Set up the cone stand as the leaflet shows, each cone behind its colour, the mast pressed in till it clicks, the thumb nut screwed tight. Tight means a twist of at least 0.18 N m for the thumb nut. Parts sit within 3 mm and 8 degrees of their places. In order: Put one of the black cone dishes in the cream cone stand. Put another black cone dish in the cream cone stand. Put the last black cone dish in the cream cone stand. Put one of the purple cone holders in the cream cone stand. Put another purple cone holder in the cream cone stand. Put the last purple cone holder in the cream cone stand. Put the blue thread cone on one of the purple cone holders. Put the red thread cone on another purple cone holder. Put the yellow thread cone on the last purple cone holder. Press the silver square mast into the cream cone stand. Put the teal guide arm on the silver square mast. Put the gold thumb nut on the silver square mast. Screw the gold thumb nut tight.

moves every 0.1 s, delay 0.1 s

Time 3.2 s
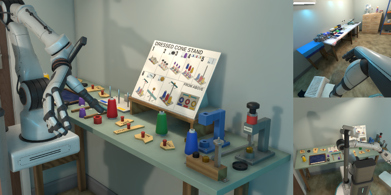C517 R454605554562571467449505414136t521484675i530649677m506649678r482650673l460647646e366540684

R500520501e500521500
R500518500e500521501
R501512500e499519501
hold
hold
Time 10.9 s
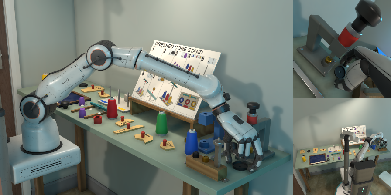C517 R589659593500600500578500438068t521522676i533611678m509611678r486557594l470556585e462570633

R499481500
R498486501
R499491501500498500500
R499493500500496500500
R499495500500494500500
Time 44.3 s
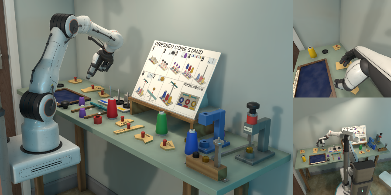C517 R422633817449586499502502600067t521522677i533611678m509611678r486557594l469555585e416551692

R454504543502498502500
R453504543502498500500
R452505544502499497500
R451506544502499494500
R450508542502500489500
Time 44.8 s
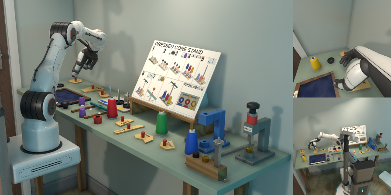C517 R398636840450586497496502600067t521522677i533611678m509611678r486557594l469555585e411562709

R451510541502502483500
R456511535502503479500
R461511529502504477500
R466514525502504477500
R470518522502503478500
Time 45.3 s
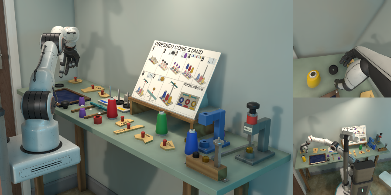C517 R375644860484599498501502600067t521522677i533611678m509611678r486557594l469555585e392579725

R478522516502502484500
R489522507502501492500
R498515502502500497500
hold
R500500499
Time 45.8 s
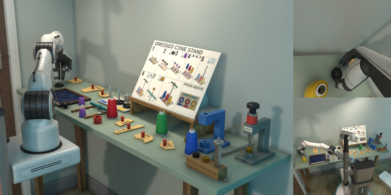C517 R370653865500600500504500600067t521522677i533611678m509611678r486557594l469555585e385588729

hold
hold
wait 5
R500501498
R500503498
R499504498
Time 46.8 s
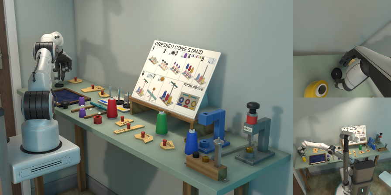C517 R370654865500600500504500600067t521522677i533611678m509611678r486557594l469555585e385587729

R499504498
R499504497
R500504498
R500504499
R500505498
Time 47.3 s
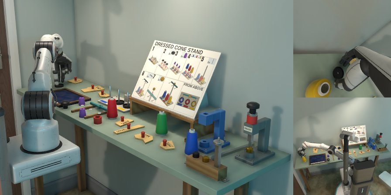C517 R369657865500600500504500600067t521522677i533611678m509611678r486557594l469555585e385587729

R500504498
R500504498
R500504499
R500504499
R500504499m500501500
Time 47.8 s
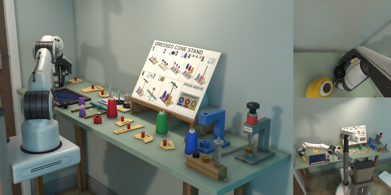C517 R369660865500600500504500600067t521522677i533611678m509610678r486557594l469555585e385587729

R500499499
hold
R500499498m500502500
hold
hold
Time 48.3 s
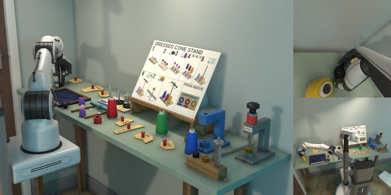C517 R369660865500600500504500600068t521522677i533611678m509611678r486557594l469555585e385587729

hold
Rt500501500i500499500
Rt500507500i500494500m500494500
Rt500512500i500488500m500488500
Rt500512500i500488500m500488500
Rt500501500i500499500m501500500
R500501499t500504498i500501499m500500499r500500499l501500498
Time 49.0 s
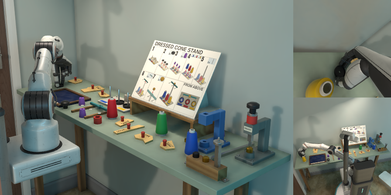C517 R369660865500600500504500600050t521530677i534601678m509602678r486557594l469555585e385587729

R500502499t501508498i500499499m500498499r500500496l501501496
Rt501510498i500497499m500496499
R500502498t501508499r500500496l501501496
R500503498t500508499i499496500m500495499r500500496l501501496
Rr500500496
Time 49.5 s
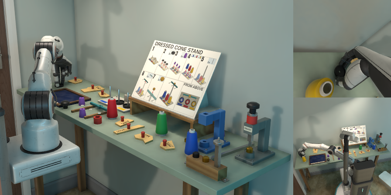C517 R369660865500600500504500600049t522532676i534602677m509603678r486557589l470556581e385587729

Rt500508499r500501496l500501497
R500504498t501509499r500501496l500501497
hold
Rm500495499r499501496l500501497
hold
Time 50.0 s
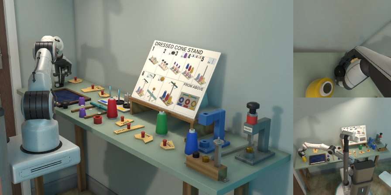C517 R369660865499600500504500600049t521532676i533602678m509603678r486558583l470558575e385587729

hold
R500492498r500502498l500501499
R502484497500501501500
R509476493502505508500
R518474487503509516500
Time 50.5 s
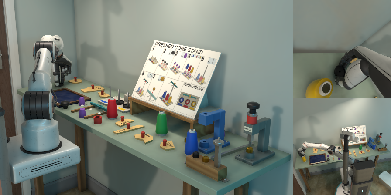C517 R369658864499600500504500600049t522532677i533602678m509603678r486560580l469560573e385586728

R526475480504513522500
R530478475504515524500
R536480468504515520500
R542479461503515514500
R545479457501515509500
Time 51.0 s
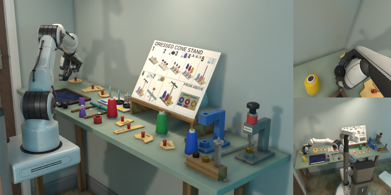C517 R382646854465593512527498596049t522532677i533602678m509603678r486560579l469560573e396564713

R545480456500513505500
R545482456499512501500
R545481455498512499500
R543482456498511498500
R544482456498511498500
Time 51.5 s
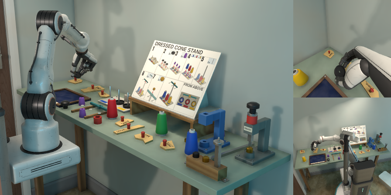C517 R406635832461589524551499586049t522532677i533602678m509603678r486560579l469560573e401547689

R544483456496510497500
R544484456495510496500
R544486457494509494500
R544489457493507492500
R544494459489505488500
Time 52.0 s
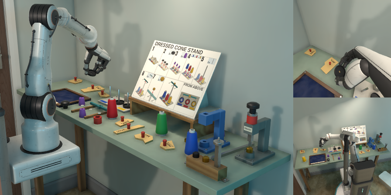C517 R430627809471592527567500574049t522532677i533602678m509603678r486560579l469560573e401540670

R543500461485502485500
R537506467483500484500
R531511473484499484500t499508498i500496499r499501500
R520516483489499489500
R510519492494499494500
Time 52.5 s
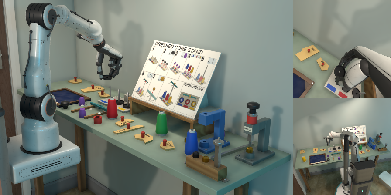C517 R452629789494600506570499571049t522532677i533602678m509603678r486561579l469560573e400538665

R504514497497499497500
hold
hold
hold
R500501499t501509499
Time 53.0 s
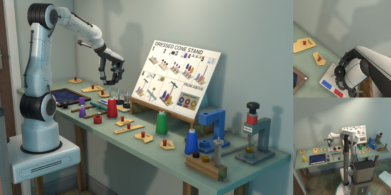C517 R455635787499600501570500572049t521532676i534601678m509603678r485561580l469560573e401539667

R499503499
R499504499499500499500
R499504499
R499504499
R499504499
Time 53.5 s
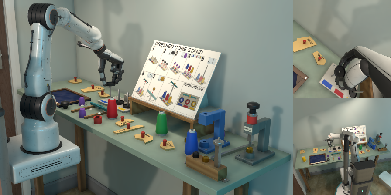C517 R454637787500600500570500572049t521532677i534601678m509603678r485561580l469560573e401539668

R500504499
R500504499
R500504499
R500504499501500500500
hold
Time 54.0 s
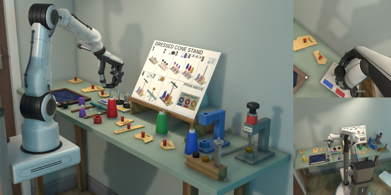C517 R454639787500600500570500572049t521532677i534601678m509603678r485561580l469560573e401539669

hold
R500499499
hold
Rt502509499m499495499
hold
hold
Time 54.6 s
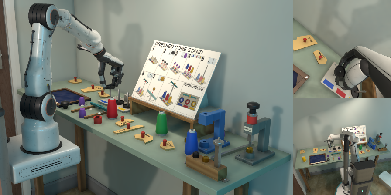C517 R454640787500600500570499572049t522532677i534601678m509602678r485561580l469560573e401539669

hold
hold
R500507499
R500516499
R500525499
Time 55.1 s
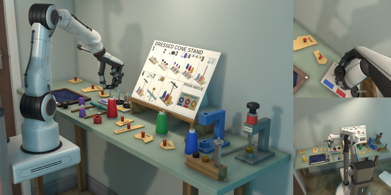C517 R454642787500600501570499572049t522532677i534601678m508602678r485561580l469560573e402540670

R500528498
R500525498
R500519498
R500513499
R500508499t500507499i500498500m500497499
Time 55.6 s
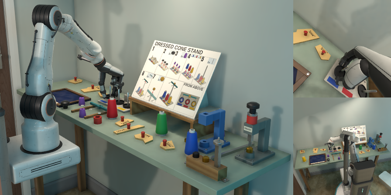C517 R454655787500600500570500572049t522532677i534601678m508602678r485561580l469560573e403541674

R500504499t500502500i500499500m500499500
Rt500499500i500501500m500501500
Rt500499500i500501500m500501500
Rt500498500i500502500m500502500
Rt500498500i500503500m500502500
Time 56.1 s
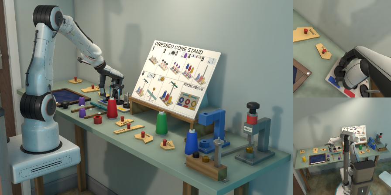C517 R454657787500600500570500572052t522530677i534603678m508604678r485561580l469560573e404541675

Rt500496500i500504500m500504500
Ri500502500m500502500
Rt500497500i500501500r500497504l501497504
Rr501495506l500498504
Ri500501500m501500500r500498509l500499506
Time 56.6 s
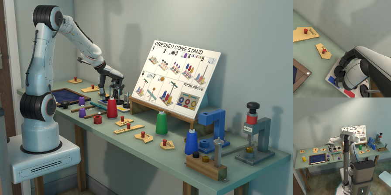C517 R454657787500600501570499572059t522526677i534606678m508607678r485560581l469559573e404541675

Rr500499506l501499503
Rr500499504l501500502
Rt499500500r500500503l500500502
Rr500500503l500500502
R500498498r500500503l500500502
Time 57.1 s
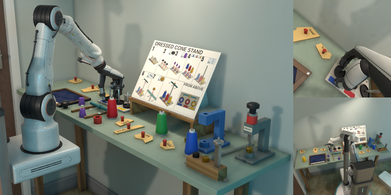C517 R454657787500600501570499572060t522525677i534607678m509607678r486556590l469557579e404541675

R500491498r500500503l501500502
R500482499501501501500t500504500i500497500m500497500l501498504
R499472499504504503500t500506500i500495500m500495500
R498465497507509505500t500506500m500495500
R497463496512514508500t500501499i499500500m500499500
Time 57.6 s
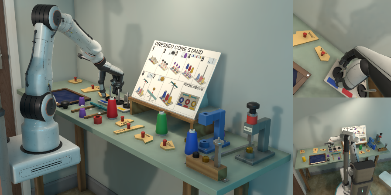C517 R454650787498600503572499570054t521528677i534604678m509604678r486557594l470555584e402540672

R494465495516518511500t500505499i499498500m500498499r500501498l500500499
R488471493516518512500t500502500i500498500m500498500r500501500l501500500
R481475492514516510500t500502500i500499500r500500499
R475484492509511507500t500505499i500498499m500497499r500500498l501501498
R474492492505506503500t500499500i500499500m500499500r500500501l500501500
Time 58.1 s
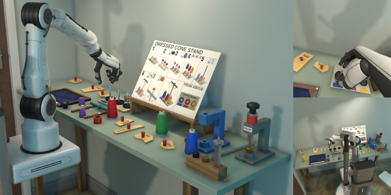C517 R448633786485594532589499545046t521533677i533601678m509600678r486557594l470555585e397537656

R480499494m500501500r500500501l500500501
R486501495500500501500t500497501m500501501
R484502495500500501500
R476504492500501501500
R466510486500504500500
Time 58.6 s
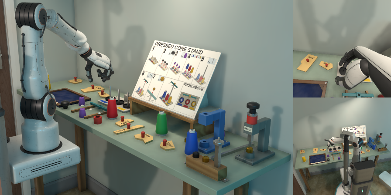C517 R437631783485591537592499539046t521533677i533600678m509600678r486557594l470555585e394537649

R460516480501507500500
R464523480501508501500
R473529483501507501500
R485529489500504501500
R494522495
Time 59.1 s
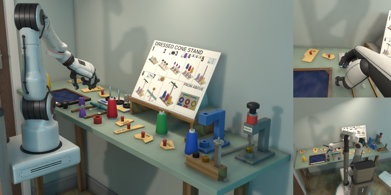C517 R420641774489591541596499528046t521533677i533600678m509600678r486557594l470555585e394537644

R499512498
hold
hold
hold
R501508499
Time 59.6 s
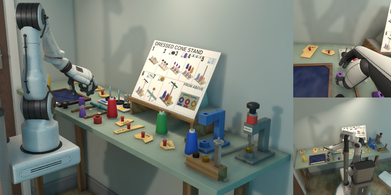C517 R418647773489591541596500527046t521533677i533600678m509600678r486557594l470555585e394537646

R501518499
R501523498
R501520499
R501512498
R500503499
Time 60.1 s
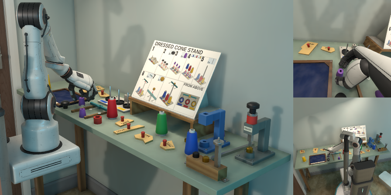C517 R418656773489591540596500527046t521533677i533600678m509600678r486557594l470555585e394537652

hold
hold
Rt500504500i500498500m500497500
Rt500510500i500492500m500491500
Rt500513500i500489500m500488500
